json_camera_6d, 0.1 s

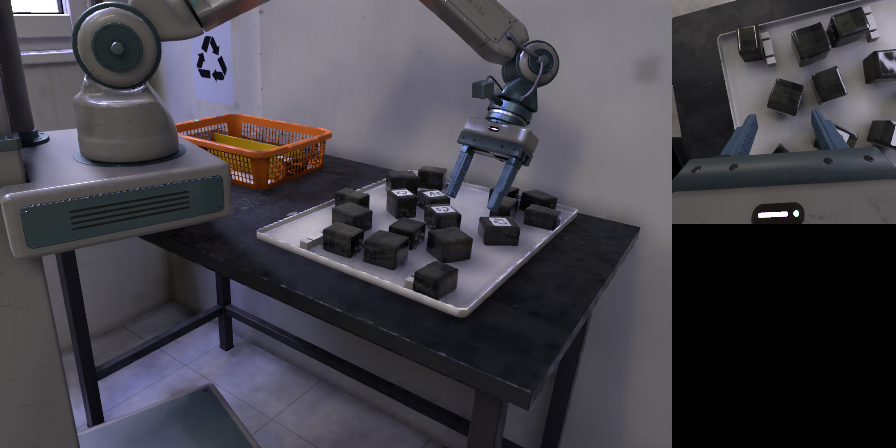R 219 -44 860, -40 92 1, -67 -30 67, 68. Base. Camera 379, 3 -92 -38
{"arm": {"position": [0.219, -0.044, 0.860], "rotation": [-0.621, -0.259, -0.740, -0.674, -0.304, 0.673], "gripper": 0.068}, "base": [0.000, 0.000, 0.000]}

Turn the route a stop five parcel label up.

{"arm": {"position": [0.194, -0.025, 0.845], "rotation": [-0.653, -0.539, -0.533, -0.387, -0.367, 0.846], "gripper": 0.068}, "base": [0.000, 0.000, -0.001]}
